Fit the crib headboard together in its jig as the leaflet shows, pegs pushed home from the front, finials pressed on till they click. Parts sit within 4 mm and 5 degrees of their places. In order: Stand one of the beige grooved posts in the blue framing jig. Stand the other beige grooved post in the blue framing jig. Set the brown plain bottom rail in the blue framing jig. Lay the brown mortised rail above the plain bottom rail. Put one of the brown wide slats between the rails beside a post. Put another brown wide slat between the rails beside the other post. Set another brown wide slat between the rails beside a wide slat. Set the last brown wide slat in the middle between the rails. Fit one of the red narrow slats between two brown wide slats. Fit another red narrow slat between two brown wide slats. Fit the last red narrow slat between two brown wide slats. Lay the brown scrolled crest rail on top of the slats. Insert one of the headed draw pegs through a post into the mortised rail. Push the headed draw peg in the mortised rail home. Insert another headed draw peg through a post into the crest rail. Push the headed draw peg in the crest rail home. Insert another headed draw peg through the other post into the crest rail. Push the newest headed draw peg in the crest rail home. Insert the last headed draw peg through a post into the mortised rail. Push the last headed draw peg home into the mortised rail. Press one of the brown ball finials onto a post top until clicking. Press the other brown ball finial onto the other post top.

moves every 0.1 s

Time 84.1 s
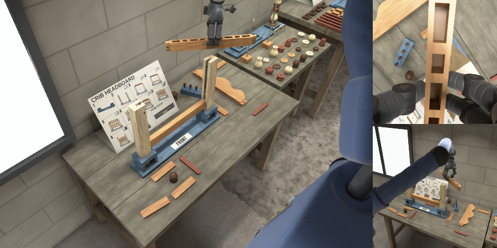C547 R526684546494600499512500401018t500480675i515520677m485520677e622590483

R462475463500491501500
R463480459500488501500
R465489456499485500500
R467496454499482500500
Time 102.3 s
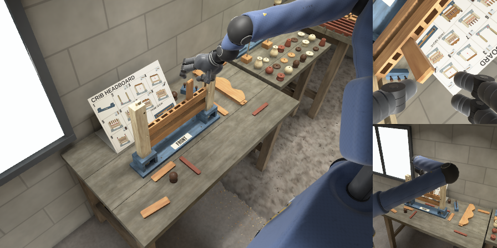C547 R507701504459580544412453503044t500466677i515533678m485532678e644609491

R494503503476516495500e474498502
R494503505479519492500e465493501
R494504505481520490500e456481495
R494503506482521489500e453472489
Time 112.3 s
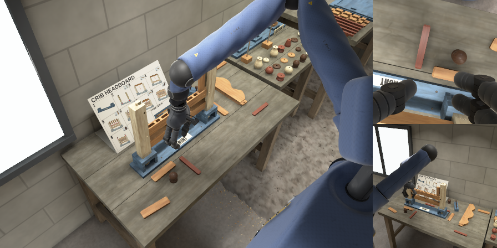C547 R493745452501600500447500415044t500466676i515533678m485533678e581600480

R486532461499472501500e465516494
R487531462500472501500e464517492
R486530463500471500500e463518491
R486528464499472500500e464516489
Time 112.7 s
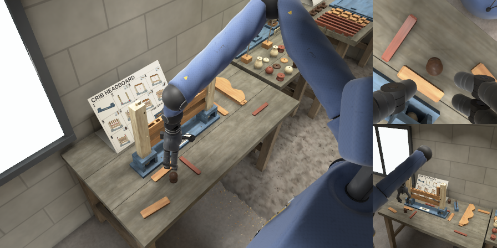C547 R488758436501600500486500401044t500466676i515533678m485533678e565606476

R486527464499472500500e464515487
R487527464500472501500e464516486
R487527464500472501500e464517485
R487525466499473501500e466515483
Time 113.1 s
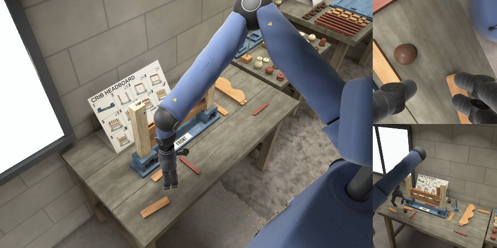C547 R482770421501600499526499404044t500466676i515533678m485533678e549611469

R488524468499475500500
R490519473500479500500
R492514480500485501500
R495508488500491501500
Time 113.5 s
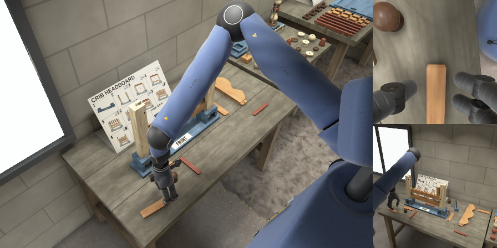C547 R478779410501600499554498416044t500466676i515533678m485533678e538616461

hold
hold
R500498499500500500500
R500499498
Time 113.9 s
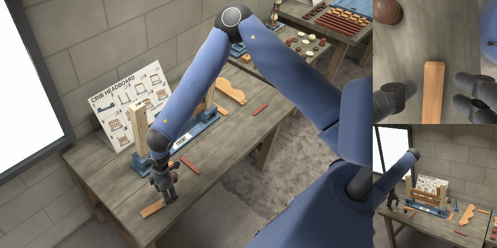C547 R478780409501600498557498418044t500466676i515533678m485533678e537617461

R500504498
R500513499
R500521499
R499524499e491520500
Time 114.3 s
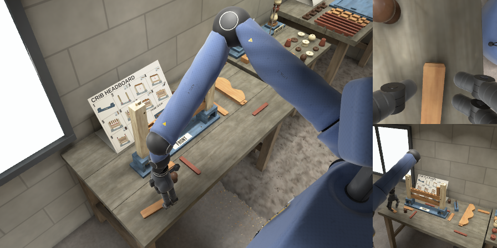C547 R478785409501600498557498418044t500466676i515533678m485533678e535621461

R499522499e493521502
R499516500e498521506
R501511499e503521510
R500507499e504520510
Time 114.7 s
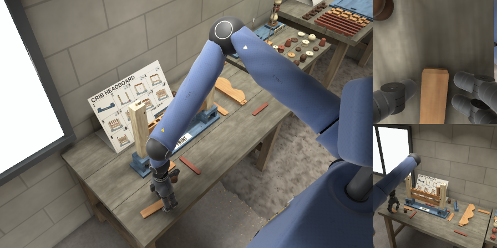C547 R478793409501600498557498418044t500466676i515533678m485533678e534629463

R500504500e504515508
hold
Rt500499501
Rt500498501
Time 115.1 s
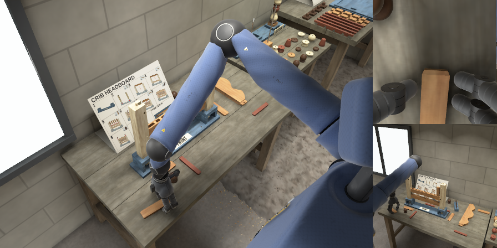C547 R477793409501600499557499418043t500467676i515533678m485533678e535632465

hold
Rt500507501i500492500m500492500
Rt500502500i500498500m500498500
Rt500508498i500494499m500494499
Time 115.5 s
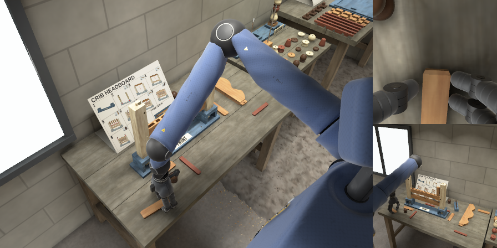C547 R477793409500600499557499418038t500469677i515529678m485529678e535632465

R501502498t500515495i500490497m500490497
Rt500516496i500489497m500489497
Ri500490498m500490498
R500494499
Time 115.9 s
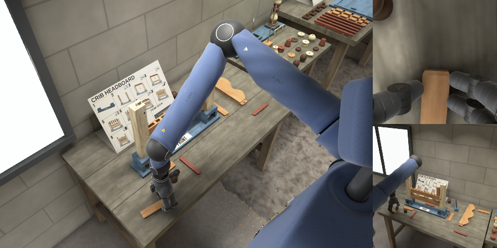C547 R478793409501600499557499418029t500475675i515526677m485526677e535632465

R500483498i500490498
R500470499500502500500t500512496m500490497
R501461500500504501500
R501458501501509503500e519472506
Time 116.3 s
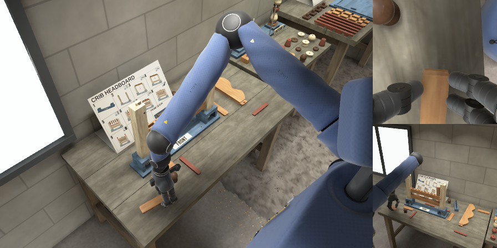C547 R478781409499600499554499416029t500474676i515525677m485525677e539625466

R501460503501516505500e522475508
R501461504502521507500e525477510
R503461504502524509500e526478509
R502458504502526510500e526477507
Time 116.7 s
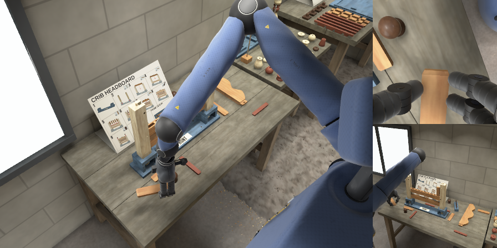C547 R478765412488599503525506403029t500474676i515525677m485525677e548614469

R502459504502527509500e523477505
R502459505502527509500e519477501
R502459504502527509500e516475498
R502459504502527509500e513474494
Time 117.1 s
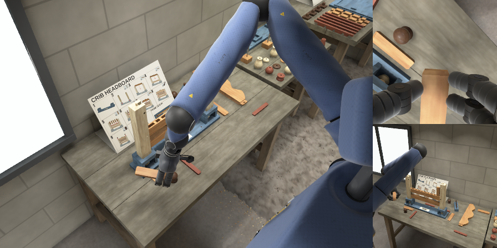C547 R479748414478597512485509402029t500474676i515525677m485525677e557603469

R501459504502527510500e511473490
R501461504503526509500e507473487
R501463504503524508500e504474485
R501470502502520507500e503478487
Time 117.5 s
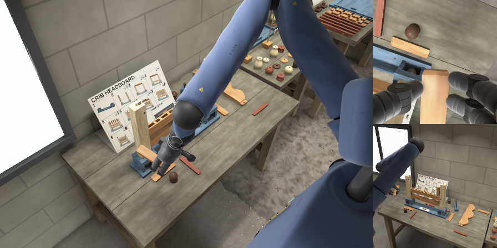C547 R479732417472593525450508414029t500474676i515525677m485525677e560591464

R500477501501515505500
R500487500501509503500
R500494500
hold
